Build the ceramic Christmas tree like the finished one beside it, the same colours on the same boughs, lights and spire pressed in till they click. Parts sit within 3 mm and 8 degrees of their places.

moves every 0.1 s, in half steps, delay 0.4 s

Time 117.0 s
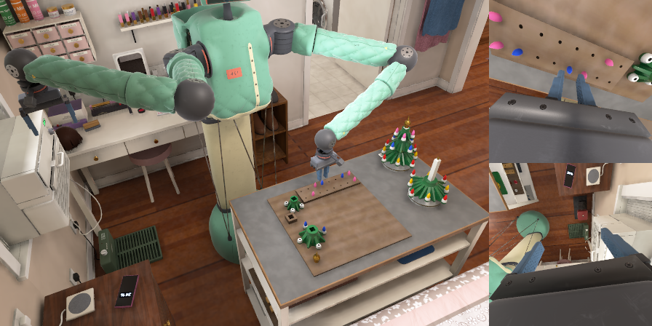C541 R337650483500600500411500454110e456621463 L568782539500600500412500453024e660676610

hold
L500512503
L500524503
L499530504
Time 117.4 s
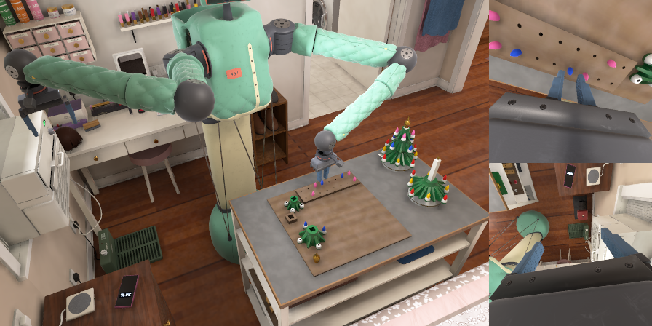C541 R337651482500600500411500454110e456621463 L568783539500600500412500453024e660677610

L499524502
L499518502
L500508503
L500502503
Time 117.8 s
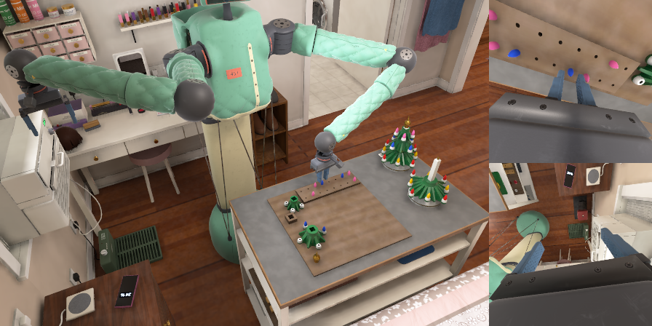C541 R337651483500600500411500454110e456621463 L569785539500600500412500453024e659678610

hold
L499498502500502500476
hold
hold
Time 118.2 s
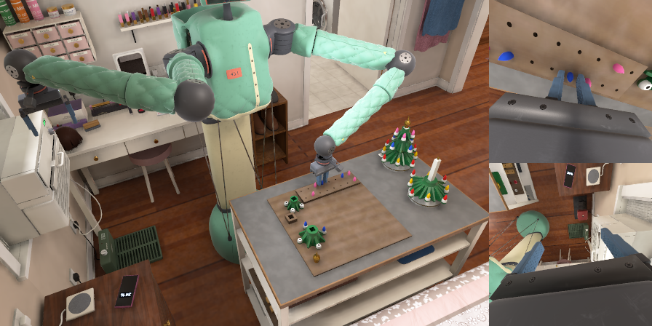C541 R337651483500600500411500454110e456621463 L568790539500600500412500453024e659681609

hold
L500494503
L500478503e502484494
L498458499
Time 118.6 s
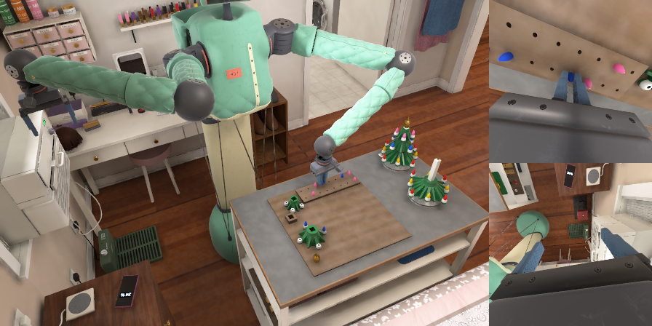C541 R337651483500600500411500454110e456621463 L568790539500600500411500454011e658681609

L494432481
L490420460
L484428428e485466439
L479456404e473480415
L475478389e465496407
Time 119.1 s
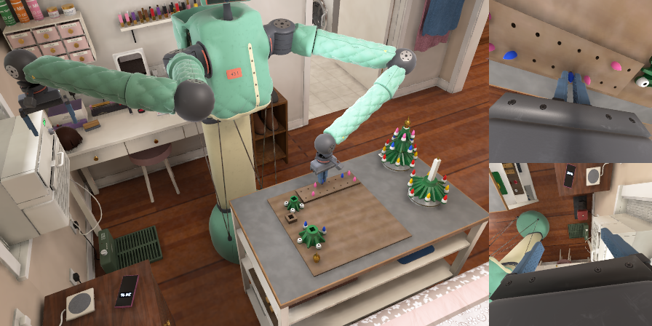C541 R337651483500600500411500454110e456621463 L568787539500600500411500454011e659678609

L475492389e458506406
L475498387e455506407
L475498389e451506409
L476498388e447510411
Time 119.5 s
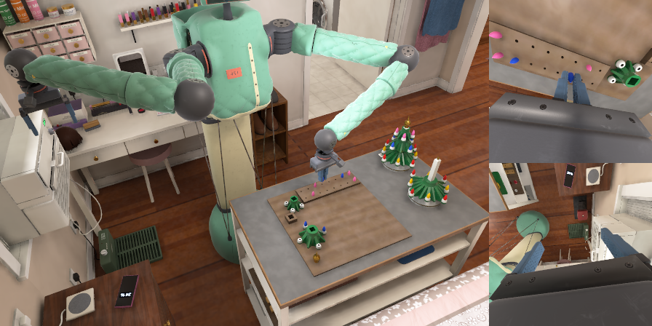C541 R337650483500600500411500454110e456621463 L565773526500600500411500454011e657672599

L476498388e446514418
L476498388e442518420
L477498391e438514419
L476502388e434516421
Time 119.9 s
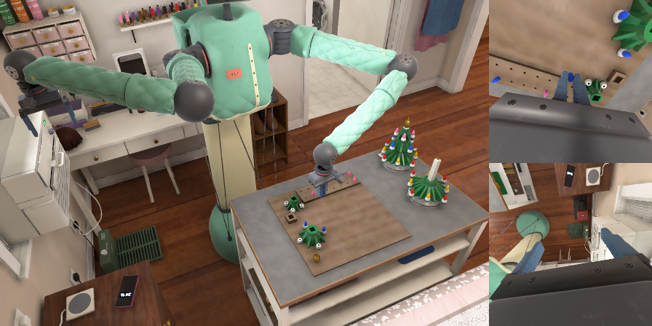C541 R337651482500600500411500454110e456621463 L560772502500600501411500454011e648672581

L477504391e428520422
L478514402e430526430
L483524422e436532442
L490530450e453532463
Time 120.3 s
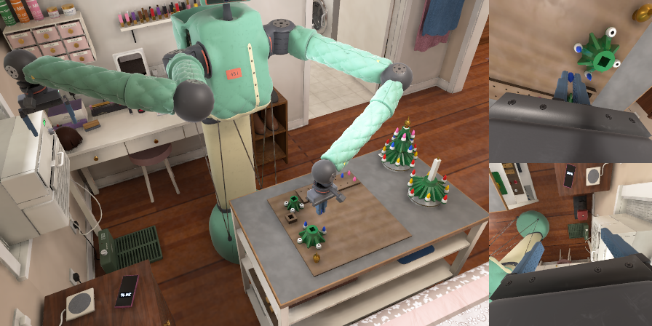C541 R337651482500600500411500454110e456621463 L555772478500600501411500454011e637674565

L497526478
L502516497
hold
hold
